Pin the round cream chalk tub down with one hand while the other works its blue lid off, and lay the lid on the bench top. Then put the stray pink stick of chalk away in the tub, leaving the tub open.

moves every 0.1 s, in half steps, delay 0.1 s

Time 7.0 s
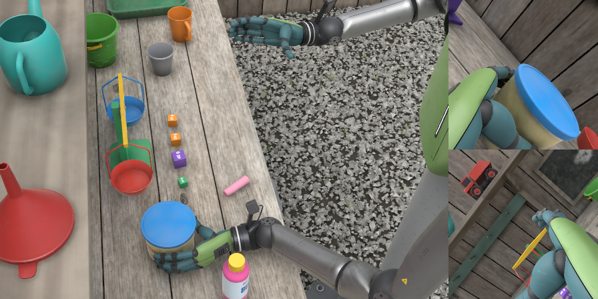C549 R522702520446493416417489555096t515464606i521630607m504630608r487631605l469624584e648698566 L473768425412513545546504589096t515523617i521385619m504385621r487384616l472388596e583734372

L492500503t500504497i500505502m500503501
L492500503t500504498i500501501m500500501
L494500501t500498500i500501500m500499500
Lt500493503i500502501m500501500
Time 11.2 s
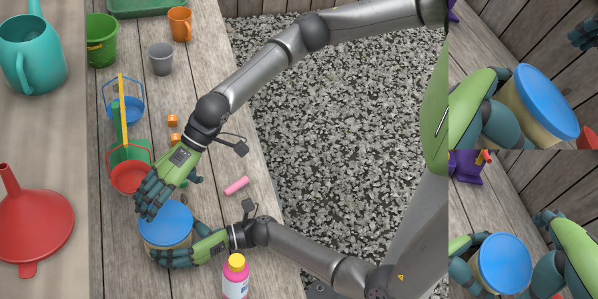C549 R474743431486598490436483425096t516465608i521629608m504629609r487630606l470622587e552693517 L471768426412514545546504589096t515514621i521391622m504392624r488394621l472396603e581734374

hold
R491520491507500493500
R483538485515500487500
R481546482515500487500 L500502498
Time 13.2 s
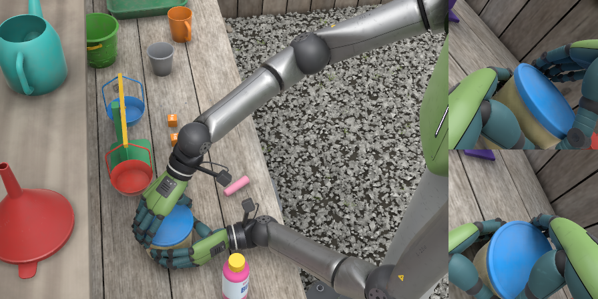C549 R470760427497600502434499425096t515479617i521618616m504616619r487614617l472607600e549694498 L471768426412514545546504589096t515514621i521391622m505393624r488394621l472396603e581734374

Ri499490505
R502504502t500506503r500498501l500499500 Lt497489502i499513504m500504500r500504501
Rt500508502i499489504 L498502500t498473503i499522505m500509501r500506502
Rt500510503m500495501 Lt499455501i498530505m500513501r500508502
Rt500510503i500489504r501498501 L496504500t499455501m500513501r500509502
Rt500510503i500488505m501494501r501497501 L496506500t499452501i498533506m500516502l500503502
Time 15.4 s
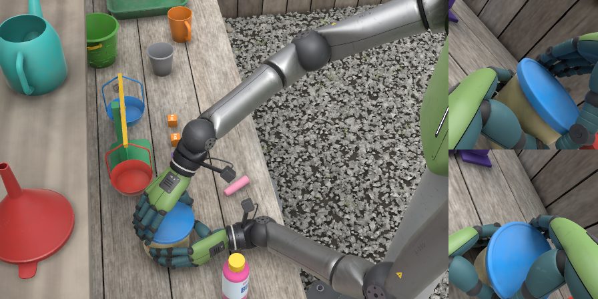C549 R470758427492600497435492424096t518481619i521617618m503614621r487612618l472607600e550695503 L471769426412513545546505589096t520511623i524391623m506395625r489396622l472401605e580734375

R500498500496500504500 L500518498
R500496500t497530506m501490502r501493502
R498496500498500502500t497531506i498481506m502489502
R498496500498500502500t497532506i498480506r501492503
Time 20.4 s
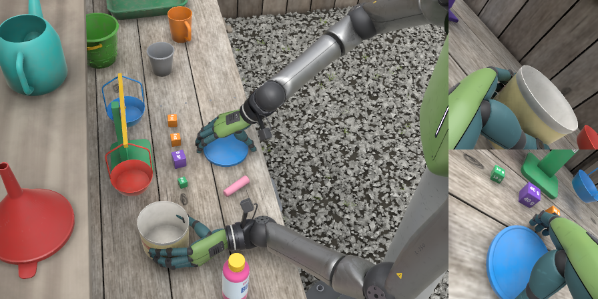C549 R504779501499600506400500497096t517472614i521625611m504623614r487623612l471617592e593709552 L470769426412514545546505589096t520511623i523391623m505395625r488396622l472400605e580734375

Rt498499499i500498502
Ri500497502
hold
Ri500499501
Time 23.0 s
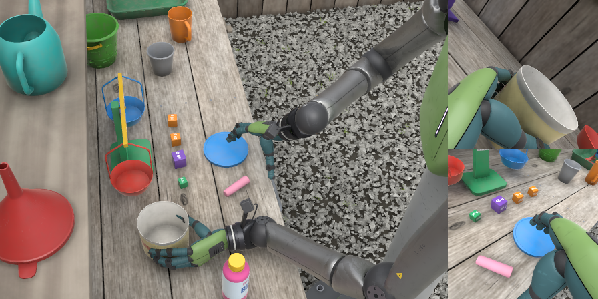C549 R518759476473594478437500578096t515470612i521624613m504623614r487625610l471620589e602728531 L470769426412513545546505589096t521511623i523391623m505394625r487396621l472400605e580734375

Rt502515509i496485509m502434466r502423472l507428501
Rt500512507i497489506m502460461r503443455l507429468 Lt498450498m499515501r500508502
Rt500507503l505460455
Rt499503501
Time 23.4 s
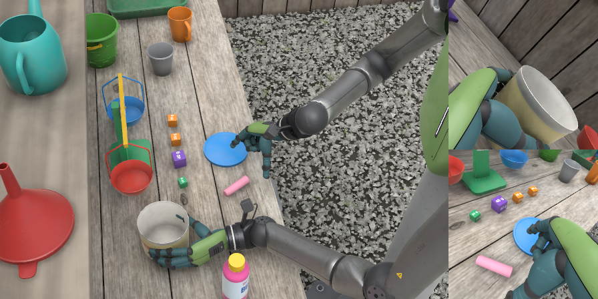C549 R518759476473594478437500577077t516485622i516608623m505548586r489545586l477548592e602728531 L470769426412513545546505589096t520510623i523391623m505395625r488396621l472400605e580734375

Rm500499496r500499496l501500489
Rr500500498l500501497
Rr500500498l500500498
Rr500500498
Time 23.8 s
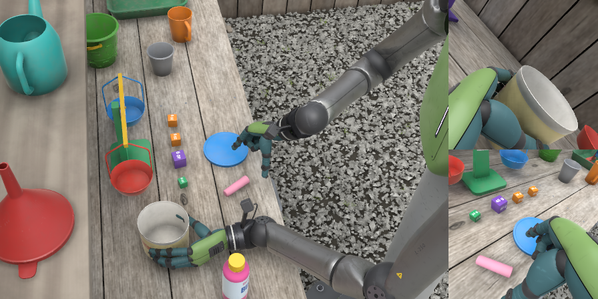C549 R518759476473594478437500577071t515488623i515604624m506544575r490540569l479539560e602728531 L470769426412514545546505589096t520510623i523391623m505395625r488396622l472400605e580734375

Rr500500498
Rr500500498
Rr500500498
Rr500500498
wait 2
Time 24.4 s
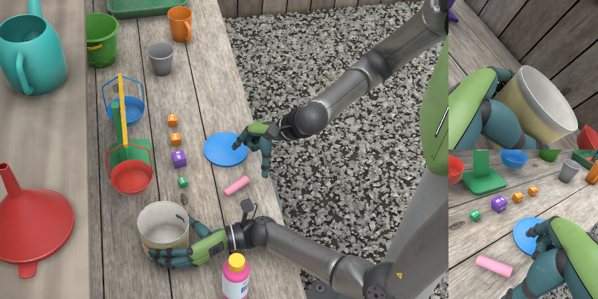C549 R518759476473594478437500577071t515488623i515604624m506544574r490540566l479539559e602728531 L470769426412514545546505589096t520510623i523391623m505395625r488396622l472400605e580734375

hold
hold
Lt500450498i498532506r500507501
hold
hold
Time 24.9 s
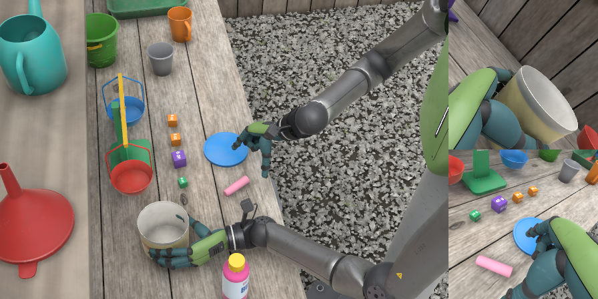C549 R518759476473594478437500577071t515488623i515604624m506544574r490540566l479539559e602728531 L470769426412514545546505589096t520510623i523391623m505395625r488396622l472400605e580734375

hold
hold
hold
hold
hold
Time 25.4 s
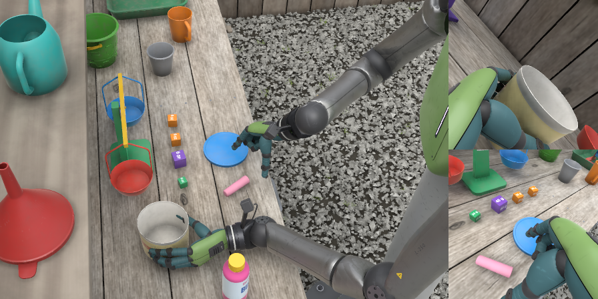C549 R518759476473594478437500577071t515488623i515604624m506544574r490540566l479539559e602728531 L470769426412514545546505589096t520510623i524391623m505394625r488396621l472400605e580734375

Lt500450498r499508502
hold
hold
hold
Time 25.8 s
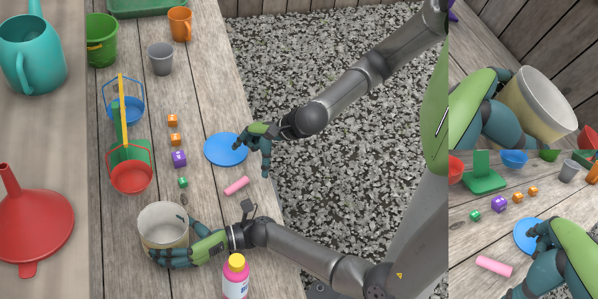C549 R518759476473594478437500577071t515488623i515604624m506544574r490540566l479539559e602728531 L470769426412514545546505589096t521510623i523391623m505394625r488396622l472400605e580734375

hold
hold
hold
hold
hold
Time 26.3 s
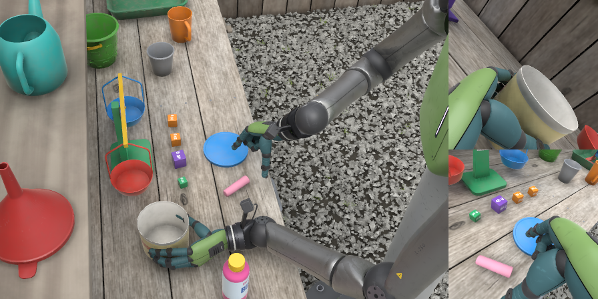C549 R518759476473594478437500577071t515488623i515604624m506544574r490540566l479539559e602728531 L470769426412514545546505589096t521510623i523391623m505394625r488396622l472400605e580734375

hold
hold
hold
hold
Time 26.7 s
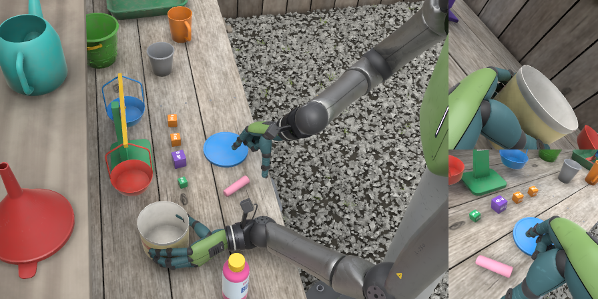C549 R518759476473594478437500577071t515488623i515604624m506544574r490540566l479539559e602728531 L470769426412514545546505589096t521510623i523391623m505395625r488396622l472400605e580734375

hold
hold
hold
hold
hold
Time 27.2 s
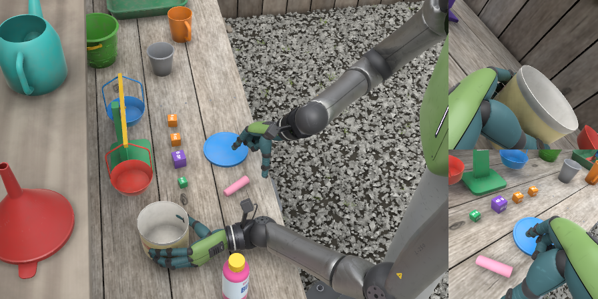C549 R518759476473594478437500577071t515488623i515604624m506544574r490540566l479539559e602728531 L470769426412514545546505589096t521510623i523391623m505395625r488396622l472400605e580734375

hold
hold
hold
Lt499450498r500507501
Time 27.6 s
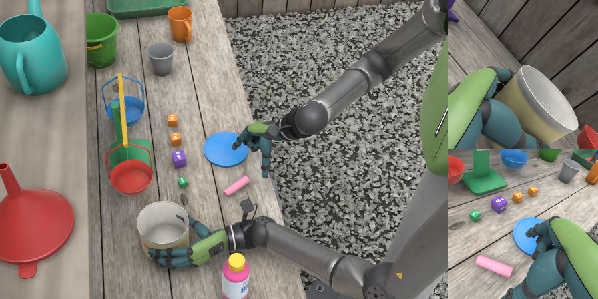C549 R518759476473594478437500577071t515488623i515604624m506544574r490540566l479539559e602728531 L470769426412514545546505589096t521511623i523391623m505394625r488396622l472400605e580734375

hold
hold
hold
hold
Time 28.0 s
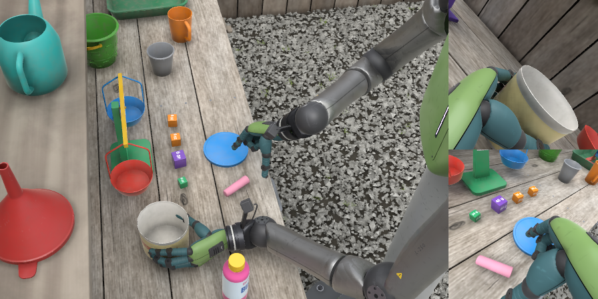C549 R518759476473594478437500577071t515488623i515604624m506544574r490540566l479539559e602728531 L470769426412514545546505589096t521510623i523391623m505395625r488396622l472400605e580734375

R492510495t500508501i500496501
R487520489t500514501i500491501
R483524487t500515501i500488501
R481526484t500513500i500493499
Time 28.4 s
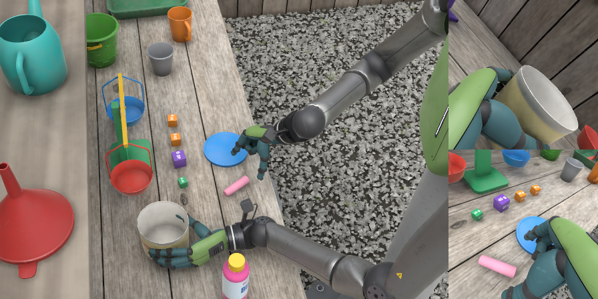C549 R516762475473594478437500577055t515499624i515595627m506544574r490540566l479539559e602728530 L470769426412514545546505589096t521510623i524391623m505395625r488396622l472400605e580734375

R481526486t500513500
R483526487t500514500i500495499
R487524489t500511500i500489500
R491520493t500503500i500488500e491500493
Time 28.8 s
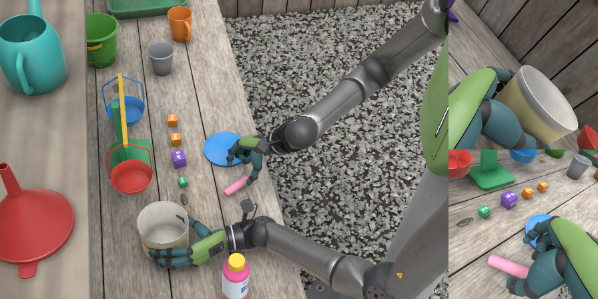C549 R512768472473594479437500577035t515515624i515587625m506544574r490540566l479539559e600730526 L470769426412514545546505589096t520511623i523391623m505394625r488396621l472400605e580734375

R492518495t500502500i500490500
R494516498
R496518496t500502500i500497500
R496518496t500503499i500495499
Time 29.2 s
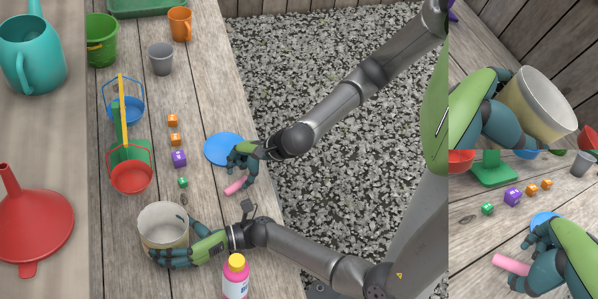C549 R511771471473594478437500577026t515518624i515575626m506544574r490540566l479539559e599730524 L470769426412514545546505589096t520510623i523391623m505394625r488396621l472400605e580734375

R498518498t500501500i500499500
R498516500
R498516500
R498518500t500502500i500497500
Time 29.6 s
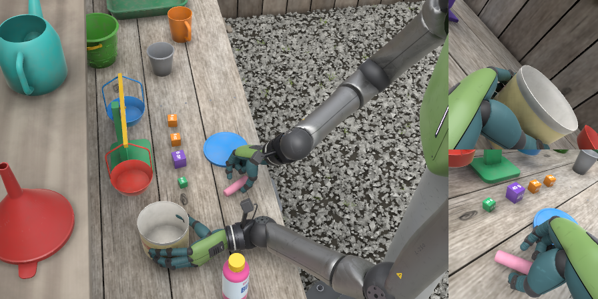C549 R510775470473594478437500577025t515519624i515574626m506544574r490540566l479539559e599730523 L470769426412514545546505589096t520510623i524391623m505394625r488396621l472400605e580734375

R498518500t500508500i500491500
R498516498t500512500i500488500
Rt500511500i500488500
R500506500t500510500i500494500
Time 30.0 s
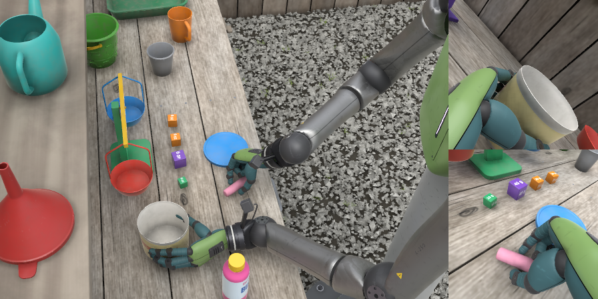C549 R510778470473594478437500577013t515526625i516565626m506544574r490540566l479539559e599731522 L470769426412514545546505589096t520510623i523391623m505395625r488396621l472400605e580734375

Rt499505500i500495500
Rt500504498i501494498
Rt500509497i502487496m500500497r500500497l500501498
R500508502t501516494i503483493l501500497
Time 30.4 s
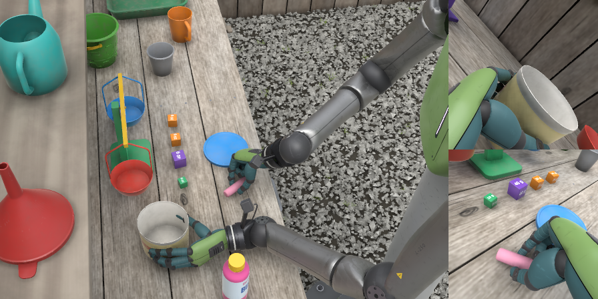C549 R510778470473594478437500577009t516528625i516561626m506544574r490540566l479539559e599731522 L470769426412514545546505589096t520510623i523391623m505394625r488396621l472400605e580734375

R500502502t501519494i503484494m500500497r500500497l501501497
R500484502504494498500i503484494m500500497r500500497l501501498
R498462500506484499500m500500497r500500497l501500498e484486523
R492438495508476499500t501513497i501489497m500500497r500500497l500500498e473480530
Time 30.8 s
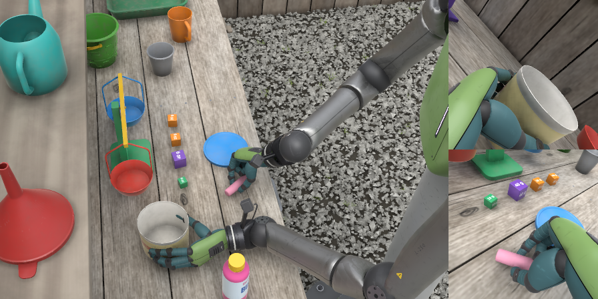C549 R510776470475594479434499575007t515529624i517559625m506544570r490540562l479540556e599730523 L470769426412514545546505589096t520510623i523391623m505394625r488396621l472400605e580734375

R487426489510470497500t501509498i499493498m500500497r500500497l500500498e466476527
R476414476514458497500m500500497l500500498e448468522
R463408465518448496500m500500497r500501498l500501498e430460516
R450408452520440496500m500500497r500501498e415450503
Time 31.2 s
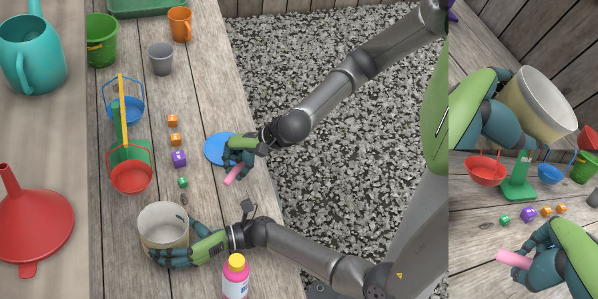C549 R507759467482597482417494555008t515529624i515560626m506544566r490540559l479540553e591725528 L470769426412514545546505589096t520510623i523391623m505394625r488396621l472400605e580734375

R439416439522436496500e407444488
R426440426523436494500i502491497r500501499l500501499e402442466
R417466415523438494500t502511497i502489496m500501499r500501499e408444446
R411490408520442496500t502513497i502488496e415446431
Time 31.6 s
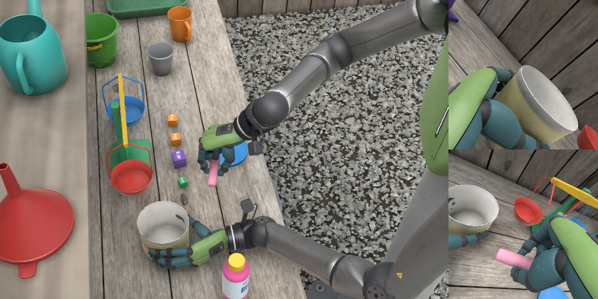C549 R493744453492599492401493510008t515529624i516560626m506544564r490541557l478541552e572713526 L470769426412514545546505589096t520510623i523391623m505394625r488396621l472400605e580734375

R411504408518446497500t502515496i502486495r500501499e426446420
R417510415516450497500t502517495i502485495m500500499e437448414
R424510421514456497500t502518494i503483494r499501499e447450409
R443510441510468499500e464458425
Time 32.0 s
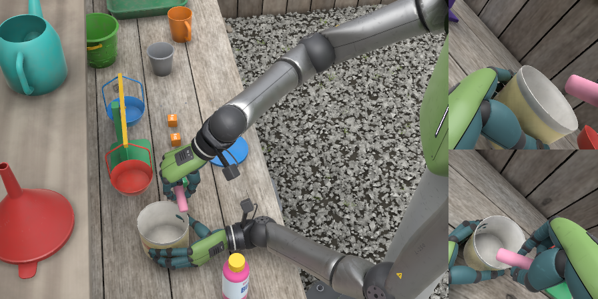C549 R475744434496600504405498470008t516529624i516560625m506545563r490542556l478542551e555701509 L470769426412514545546505589096t520510623i524391623m505395625r488396621l472400605e580734375

R461508459506478500500t502518495e476464450
R479506482502488500500t502517495
hold
R500502500500500500500t501515496i501485495
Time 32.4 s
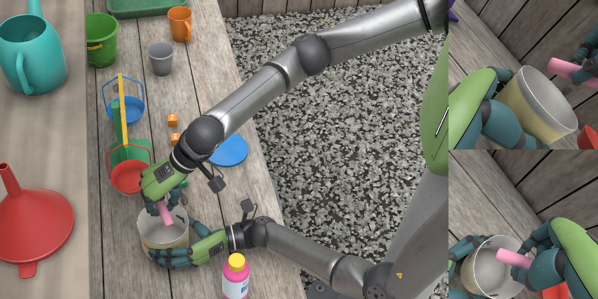C549 R468745427496600508410500457008t516530624i517560626m506545563r489543556l478542551e549694497 L470769426412514545546505589096t520511623i523391623m505394625r488396621l472400605e580734375

R500502500t501509498i500490497r500501499
R500504500t501508498i500492497r500501500
R500520502e498498502
R500538500i501492498m500500501e496494500
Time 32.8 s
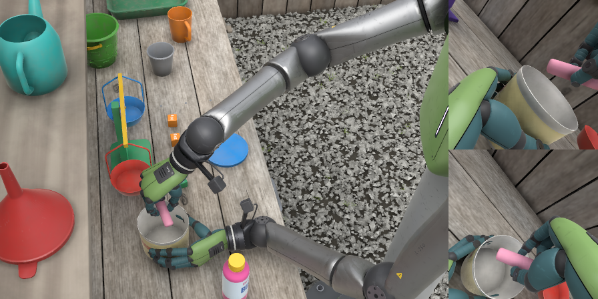C549 R468745427496600508410500457008t516529624i515560625m506545563r490543556l478542551e549694497 L470769426412514545546505589096t520510623i523391623m505394625r488396621l472400605e580734375

R498548500e496494496
R498552500e499496492
R500556500e499500488 Lt500451499i498533506m498515501r500508502
R500556500e501502484
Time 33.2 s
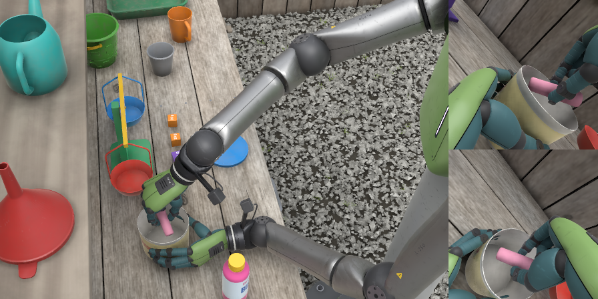C549 R468756427496600508410500457008t516529624i515561626m506545563r490543556l478542551e549693496 L470769426412514545546505589096t520510623i523391623m505394625r488396621l472400605e580734375

R500556500e506508480
R500554500
R500546500
R500532500
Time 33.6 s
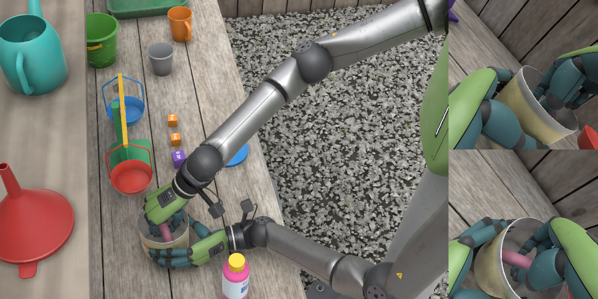C549 R468768427496600508410500457008t516529624i515561626m506545563r490543556l478542551e550694491 L470769426412514545546505589096t520511623i524392623m505395625r488396622l472400605e580734375

R500526500
R500522498
R498520500
R498520502t500506499i501493498 Lt501449499i497532506m498514501r499506501
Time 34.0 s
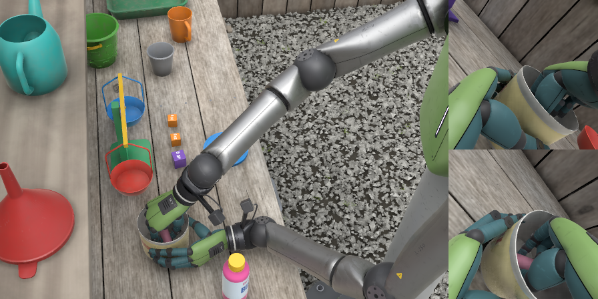C549 R468773427496600508410500457008t516529624i515561626m506545563r490543556l478542551e551697488 L470769426412514545546505589096t520512623i524392623m505395625r488396622l472400605e580734375

Rt500502500i500498500
R500504498t500499500i500501500
Rt500499500i500501500
Rt500498500i500502500
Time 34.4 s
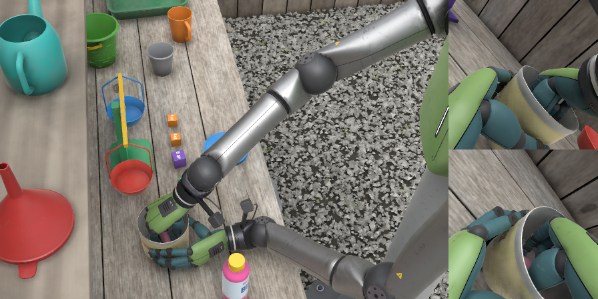C549 R468775427496600508410500457010t516528625i515562626m506545563r490543556l478542551e552697486 L470769426412513545546505589096t521511623i523391623m505395625r488396622l472400605e580734375

Rt500498500i499502500
Rt500495500i499507500m500499501r500499501l500499501
Rt500495500i500508499m500500502r500500503l500500503
Rt500498500i500506499m500497505r500499504l500499504
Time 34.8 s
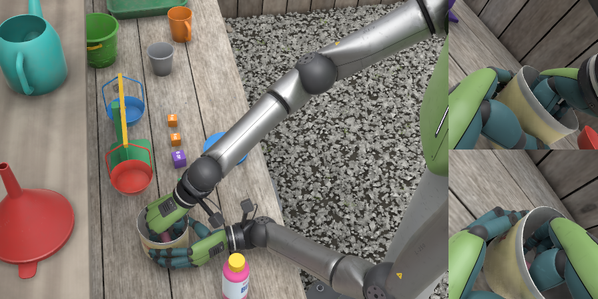C549 R468775427496600508410500457016t515524625i515567626m506545564r490543557l478541552e552697486 L470769426412513545546505589096t521512623i523391623m505395625r488396622l472400605e580734375

Rm500499507r500499503
Rm500499507r501497504l501497504
Ri500499500m500500503r500498504l501498503
R500502500i500499500m500500502l501499503
